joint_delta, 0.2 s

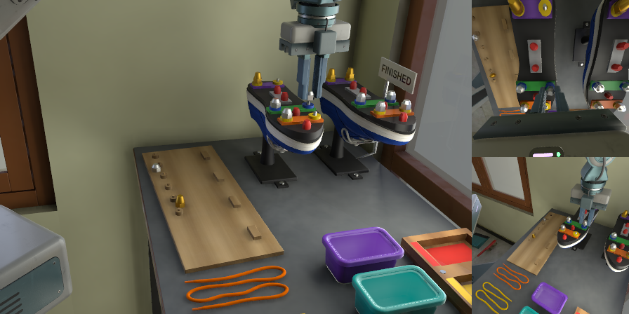R joints 29 45 17 72 -14 64 -64, 651 -206 964, 1 -1 -100, 80 -60 1, 17. Torso joints 510. Base. Camera -107 -527 1229, 76 47 -44, 54 -84 3

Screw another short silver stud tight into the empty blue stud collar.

R500504499503499493501483 B500500500
